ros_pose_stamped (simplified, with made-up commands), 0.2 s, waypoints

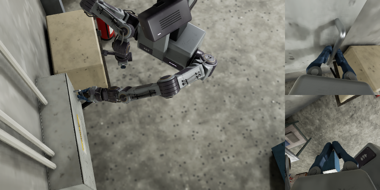R 243 -124 1353, 0 0 -100, -79 -61 0, 0. L 471 -226 1298, 44 -85 -28, -89 -46 0, 5. Base. Camera 797 305 2731, -32 -18 -93, -53 85 2
right_pose: {position: {x: 0.2432, y: -0.1238, z: 1.3533}, orientation: {x: -0.898, y: 0.440, z: -0.001, w: 0.001}}
right_gripper: {position: 0.0000}
left_pose: {position: {x: 0.4706, y: -0.2264, z: 1.2985}, orientation: {x: 0.684, y: -0.416, z: 0.513, w: 0.311}}
left_gripper: {position: 0.0047}
base: {forward: 0.0000, left: 0.0000, turn_left: 0.000}

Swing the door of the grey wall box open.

right_pose: {position: {x: 0.2432, y: -0.1238, z: 1.3534}, orientation: {x: -0.898, y: 0.440, z: -0.001, w: 0.002}}
right_gripper: {position: 0.0002}
left_pose: {position: {x: 0.4701, y: -0.2255, z: 1.2975}, orientation: {x: 0.684, y: -0.415, z: 0.513, w: 0.310}}
left_gripper: {position: 0.0073}
